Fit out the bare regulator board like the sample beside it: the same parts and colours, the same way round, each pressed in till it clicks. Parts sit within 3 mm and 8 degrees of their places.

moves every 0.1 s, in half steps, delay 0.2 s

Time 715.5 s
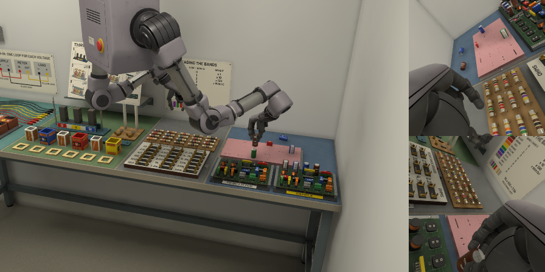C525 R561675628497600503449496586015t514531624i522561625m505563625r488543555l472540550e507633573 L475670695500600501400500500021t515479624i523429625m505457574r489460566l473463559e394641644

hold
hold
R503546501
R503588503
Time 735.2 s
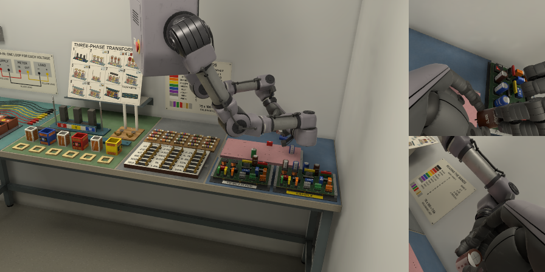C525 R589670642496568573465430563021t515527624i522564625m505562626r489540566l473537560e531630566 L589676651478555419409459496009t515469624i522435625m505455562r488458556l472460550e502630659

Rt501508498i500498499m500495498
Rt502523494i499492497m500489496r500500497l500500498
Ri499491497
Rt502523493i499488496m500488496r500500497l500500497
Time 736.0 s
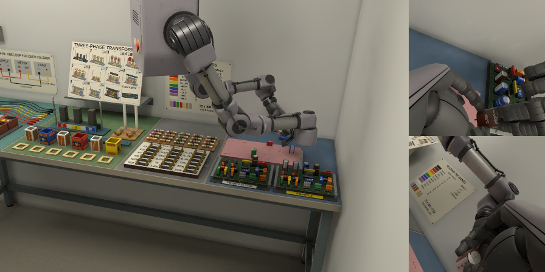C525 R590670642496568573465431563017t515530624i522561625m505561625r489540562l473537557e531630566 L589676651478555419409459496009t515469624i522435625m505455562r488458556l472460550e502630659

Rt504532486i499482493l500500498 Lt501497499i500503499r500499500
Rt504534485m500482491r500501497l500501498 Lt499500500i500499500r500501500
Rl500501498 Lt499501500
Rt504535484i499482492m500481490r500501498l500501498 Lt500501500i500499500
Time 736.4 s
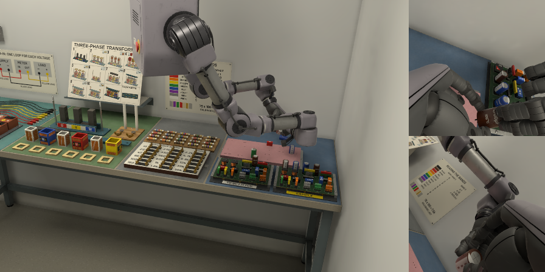C525 R590670642496568573465430563016t515529624i522561625m505561625r488541559l473537554e531630566 L589676651478555419409459496010t515469624i522435625m505455562r488457556l472460550e502630659

Ri498481492
Rt505536483m500480490r500501499l500501499 Lt500503500i500497500
Rt505537483i498480492 Lt500507500i500495500m500501503r500501503l500501503
Rt505538482m500479489l500501499 Lm500502507r500501505l500501504
Lm500501509r500500506l500501505
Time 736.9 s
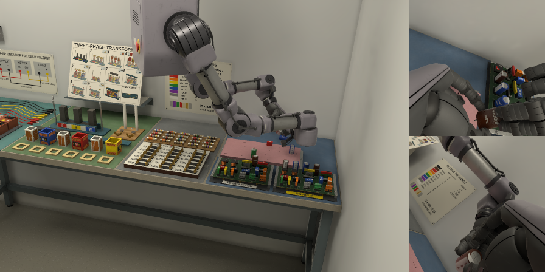C525 R590670642496568573465431563016t515530624i522561625m505561625r488542556l473539552e531630566 L590676651478555419409459496013t515472624i522433625m505455562r488458556l472460550e502630659

R500500500t506539481i498479491m500478488 Lm500501507r500501506l500501505
Rt506540480 Lt500501500m500500505r500501505l500501504
L501498502l500501503
L504490518m500499502r500500502
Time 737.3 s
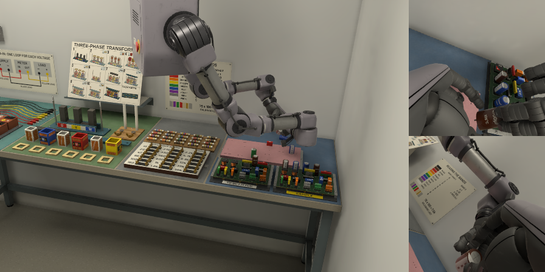C525 R589670642496568573465431563016t515530624i522561625m505561625r488543555l472540551e531630566 L590676651478555419409459496021t515478624i523428625m505457571r489459562l473461556e502630659

L506484539498504501500l500500501
L509492559494510505500
L508502571489514509500
L505504570489514509500
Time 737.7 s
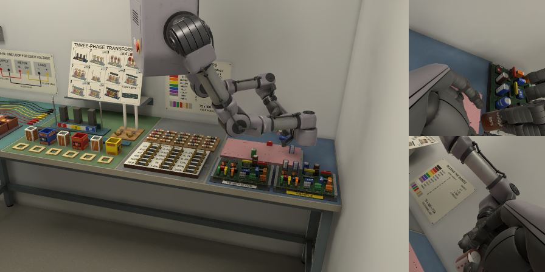C525 R589670642496568573465431563016t515530624i522561625m505561625r488543555l472540551e531630566 L590674655477554419409458498021t514478624i523428625m505456574r489460566l473462559e504629663

L502500543494508505500
hold
hold
hold
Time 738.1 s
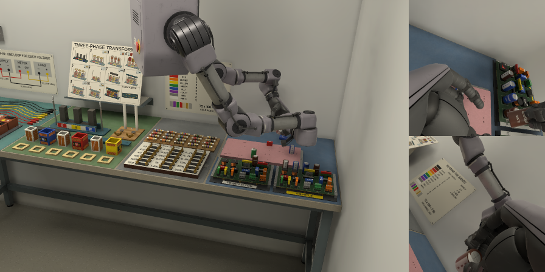C525 R590670643497568573465430563016t515530624i522561625m505561625r488543555l472540551e531630566 L591674668467547418412454509021t514478624i523428625m505456574r489460566l473462559e516616676

R497500479490504502500 L479498503512506492500
R491502456479508503500 L456494504522510486500
R484506444475510503500 L439496501525512482500
R487504447475510503500m500477487 L440492503527514481500
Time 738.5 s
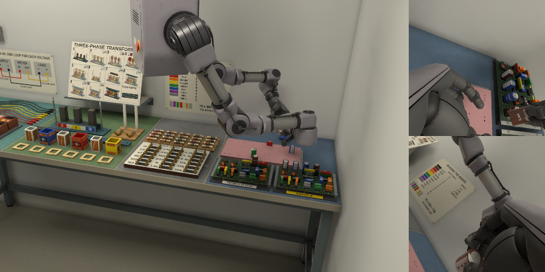C525 R590670641497570571466432565016t515530624i522561625m505561625r488543555l472540551e530631565 L590673668467550420411455509021t514478624i523428625m505456574r489460566l473462559e513619675

R491502451475510503500 L445490505527514481500
R491502449475510503500 L446492502527512481500
R488504448475510503500 L444494501528512483500
R488504448475510503500 L444494501526514484500
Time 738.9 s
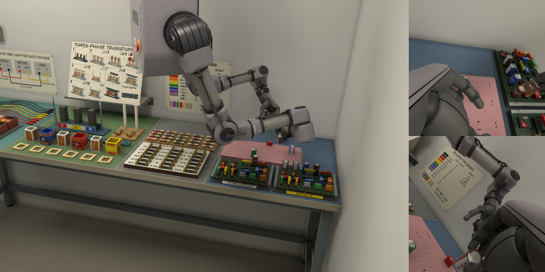C525 R587672630500581559472443577016t515530624i522561625m505561625r488543555l472540551e520636561 L579673669468567433407465509021t514478624i523428625m505456574r489460566l473462559e496632669

R491502449475510503500 L444494503525514482500
R488504448476510504500 L443494504525514482500
R488504448476510504500 L443494504527514481500
R489504450475510503500 L444494503525512482500
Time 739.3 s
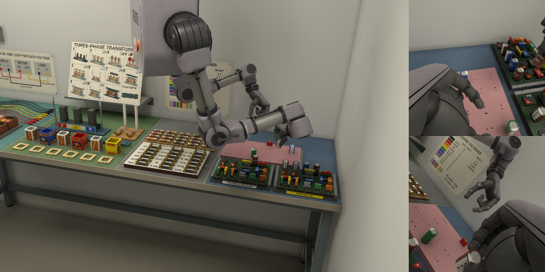C525 R584673617502591541480460590016t515530624i522561625m505561625r488543555l472540551e514639557 L566672671474585453403477512021t514478624i523428625m505456574r489460566l473462559e482638664

R491504449475510503500 L444494503527512481500
R489506450475510503500 L443496504526512484500
R490506448475510503500 L444496501528514483500
R491504449475510503500 L442496502528514483500
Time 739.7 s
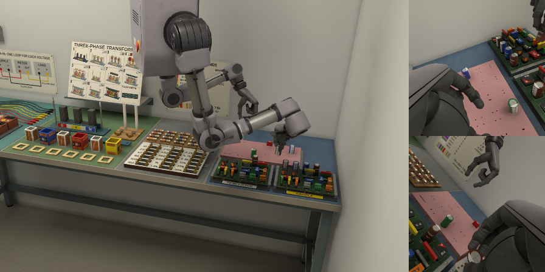C525 R582674606502597526487475596016t515530624i522561625m505561625r488543555l472540551e509640555 L555671672482594471402487517021t514478624i523428625m505456574r489460566l473462559e468642658

R491504449475508503500 L444496501525512482500
R490504454475508503500 L447496504523512483500
R494502472486506502500 L467498504516508491500
hold
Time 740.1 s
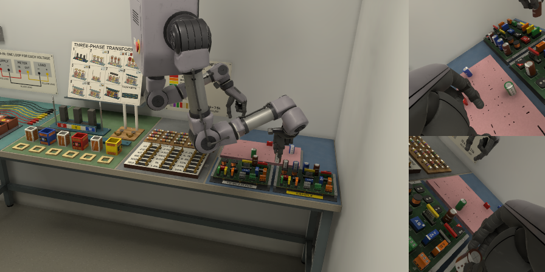C525 R579675593501600505496495600016t515530624i522561625m505561625r488543555l472540551e506641553 L542670674496600494403497526021t514478624i523428625m505456574r489460566l473462559e451642651

R502500499498500501500
L502500499
hold
B499501501
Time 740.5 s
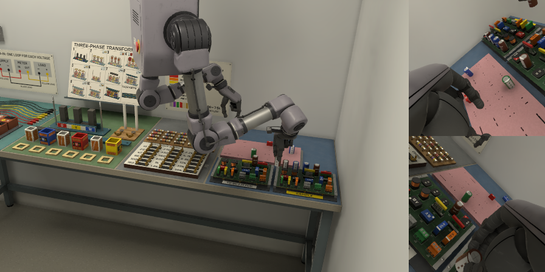C525 R578675589500600499499501600016t515530624i522561625m505561625r488543555l472540551e505641553 L538670675500600501404500529022t514478624i523428625m505456574r489460566l473462559e446641649

B494506508
B484514519
B473524533
B464532544
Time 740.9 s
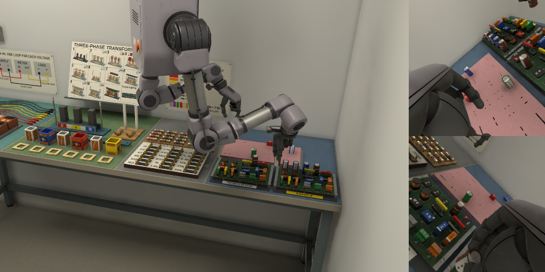C525 R578675590500600498498502600016t515530624i522561625m505561625r488543555l472540551e504641555 L536670675500600501404500528022t514478624i523428625m505456574r489460566l473462559e444641650

B458538552
B456539554
B457537553
B461534549
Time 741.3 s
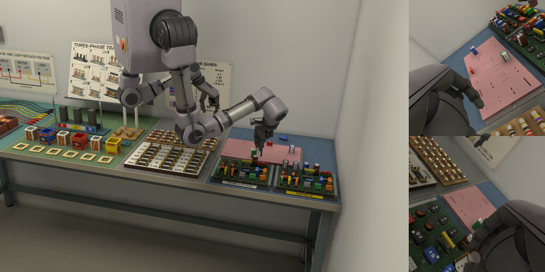C525 R559675612500600498485502599016t515530624i522561625m505561625r488543555l472540551e491641567 L508670691500600501401499516022t514478624i523428625m505456574r489460566l473462559e420641654

Rm500476486 B469528538
B479520527
B490509513
hold
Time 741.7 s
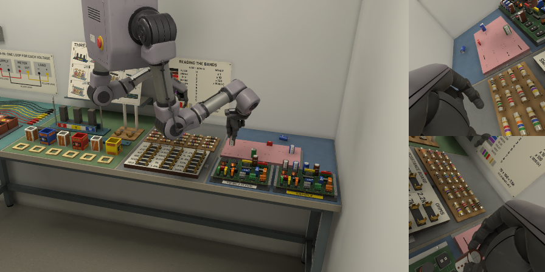C525 R535676634500600498471502596016t515530624i522561625m505561625r488543555l472540551e474641579 L472670705499600501400499502022t514478624i523428625m505456574r489460566l473462559e391641655

hold
hold
hold
hold
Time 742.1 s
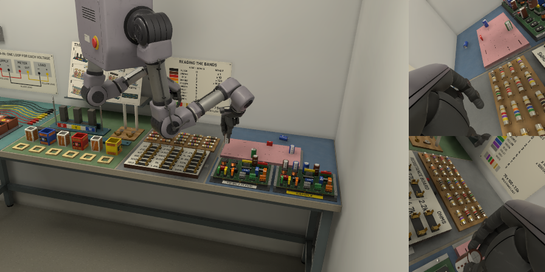C525 R532675636500600498469502595016t515530624i522561625m505561625r488543555l472540551e471641581 L468670706500600501400500500022t514478624i523428625m505456574r489460566l473462559e387641655

hold
R499538503
R497576503
R496580502
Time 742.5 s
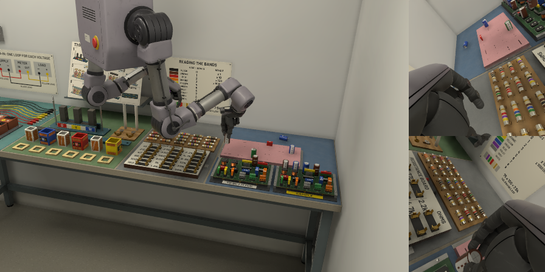C525 R531675636500600498469502595016t515530624i522561625m505561625r488543555l472540551e472641581 L467670706499600501400499500022t514478624i523428625m505456574r489460566l473462559e387641655

R500558500
R500532500
hold
hold
